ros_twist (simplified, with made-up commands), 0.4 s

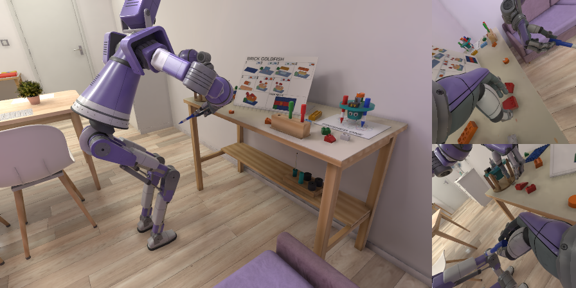R 290 -166 783, -65 58 -49, 75 59 -30, 11, tips 16 34 125, 24 61 125, 7 60 125, -10 43 56. L 506 -27 828, 0 7 -100, -8 99 7, 37, tips 15 -20 124, 24 -72 125, 7 -72 125, -10 -42 57. Base. Camera -316 -1212 1168, 51 75 -43, 81 -59 -6

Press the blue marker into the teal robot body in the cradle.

right_twist: {linear: {x: 0.104, y: 0.123, z: 0.168}, angular: {x: -0.23, y: -0.09, z: 0.24}}
right_gripper: {position: 0.000}
right_thumb: {thumb_x: 0.002, thumb_y: 0.014, thumb_z: -0.006}
right_index: {index_x: 0.000, index_y: -0.003, index_z: 0.000}
right_middle: {middle_x: 0.000, middle_y: -0.007, middle_z: 0.000}
right_ring: {ring_x: 0.000, ring_y: 0.000, ring_z: 0.000}
left_twist: {linear: {x: -0.083, y: 0.160, z: 0.131}, angular: {x: -0.04, y: -0.02, z: 0.38}}
left_gripper: {position: 0.039}
left_thumb: {thumb_x: 0.000, thumb_y: -0.003, thumb_z: 0.000}
left_index: {index_x: 0.000, index_y: 0.000, index_z: 0.000}
left_middle: {middle_x: 0.000, middle_y: 0.000, middle_z: 0.000}
left_ring: {ring_x: 0.000, ring_y: 0.005, ring_z: 0.014}
cmd_vel: {linear: {x: 0.000, y: 0.000}, angular: {z: 0.000}}
